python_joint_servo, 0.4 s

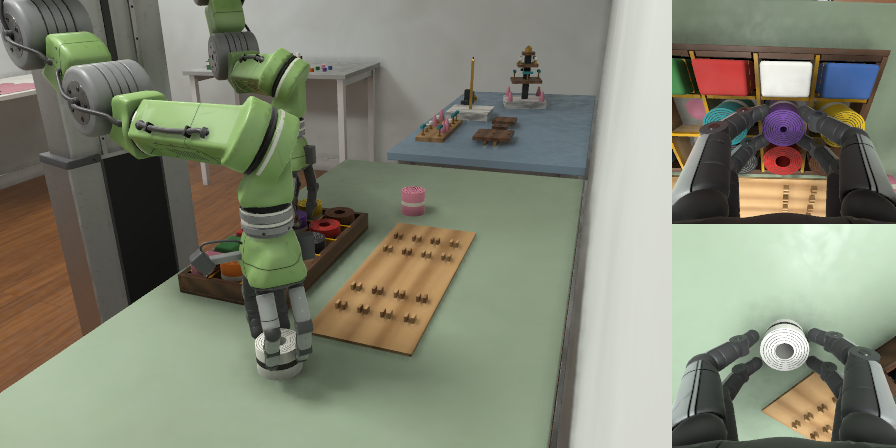R joints 2 6 43 44 143 114 -9, 556 -214 41, 0 0 -100, -87 50 0, 54, tips 18 -35 147, 18 35 147, -18 35 147, -18 -35 147. L joints -26 -56 72 78 39 -116 -10, 308 87 55, 0 0 -100, -26 97 0, 29, tips 19 22 146, 18 -23 146, -18 -23 146, -18 22 146. Torso joints 827. Base. Camera 1001 -631 439, -59 71 -38, 78 63 -3
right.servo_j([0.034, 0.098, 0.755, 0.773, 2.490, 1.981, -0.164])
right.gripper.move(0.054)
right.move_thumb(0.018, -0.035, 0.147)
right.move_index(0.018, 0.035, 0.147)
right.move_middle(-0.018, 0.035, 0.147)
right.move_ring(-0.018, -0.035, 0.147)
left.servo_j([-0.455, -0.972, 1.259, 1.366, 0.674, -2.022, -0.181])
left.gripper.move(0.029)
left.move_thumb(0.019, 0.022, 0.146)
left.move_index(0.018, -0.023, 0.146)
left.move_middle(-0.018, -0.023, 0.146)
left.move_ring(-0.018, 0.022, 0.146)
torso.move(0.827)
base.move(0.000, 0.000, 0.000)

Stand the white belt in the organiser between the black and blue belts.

right.servo_j([0.033, 0.101, 0.749, 0.771, 2.493, 1.975, -0.161])
right.gripper.move(0.039)
right.move_thumb(0.018, -0.026, 0.147)
right.move_index(0.018, 0.027, 0.147)
right.move_middle(-0.018, 0.027, 0.147)
right.move_ring(-0.018, -0.028, 0.147)
left.servo_j([-0.454, -0.973, 1.261, 1.367, 0.676, -2.024, -0.181])
left.gripper.move(0.032)
left.move_thumb(0.019, 0.024, 0.146)
left.move_index(0.018, -0.025, 0.146)
left.move_middle(-0.018, -0.025, 0.146)
left.move_ring(-0.018, 0.024, 0.146)
